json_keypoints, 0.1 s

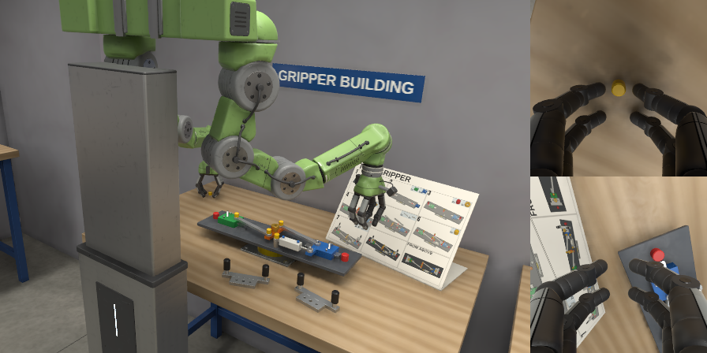R 428 -398 1010, 0 1 -100, -94 34 0, 23, tips 19 -19 147, 18 19 147, -18 19 147, -18 -19 146. L 601 357 866, 0 0 -100, 50 -87 0, 29, tips 18 22 146, 18 -22 147, -18 -22 147, -18 22 147. Base. Camera -730 -773 1534, 80 51 -32, 55 -83 4
{"right": {"points": [428.5, -398.7, 1129.6, 448.5, -405.4, 1009.5, 408.5, -390.7, 1009.6], "thumb": [18.8, -19.3, 146.7], "index": [18.4, 19.3, 147.0], "middle": [-18.4, 18.8, 146.6], "ring": [-18.4, -18.9, 146.4]}, "left": {"points": [600.7, 356.4, 986.2, 612.8, 335.8, 866.2, 588.4, 377.8, 866.3], "thumb": [18.5, 22.3, 146.4], "index": [18.4, -22.3, 146.6], "middle": [-18.4, -22.2, 146.6], "ring": [-18.4, 21.8, 146.6]}, "base": [0.0, 0.0, 0.000]}

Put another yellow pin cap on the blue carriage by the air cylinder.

{"right": {"points": [428.4, -398.8, 1129.6, 448.6, -405.5, 1009.6, 408.2, -390.7, 1009.6], "thumb": [18.8, -19.4, 146.6], "index": [18.4, 19.4, 146.9], "middle": [-18.4, 18.6, 146.9], "ring": [-18.4, -19.0, 146.4]}, "left": {"points": [600.8, 356.4, 986.3, 610.6, 339.7, 866.2, 590.8, 373.9, 866.3], "thumb": [18.5, 18.4, 146.4], "index": [18.4, -17.4, 146.6], "middle": [-18.4, -17.2, 146.6], "ring": [-18.4, 16.9, 146.6]}}
